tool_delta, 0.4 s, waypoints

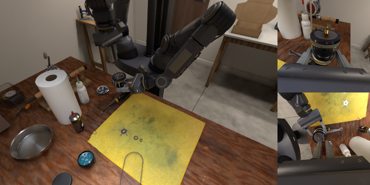R -110 346 580, 9 100 -3, -61 4 -79, 11. L -89 521 606, -91 34 25, 27 0 96, 69. Base. Camera 594, 0 69 73, 100 0 0

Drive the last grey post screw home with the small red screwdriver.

R499498499500500388489 L500500500500500500490 B500500500
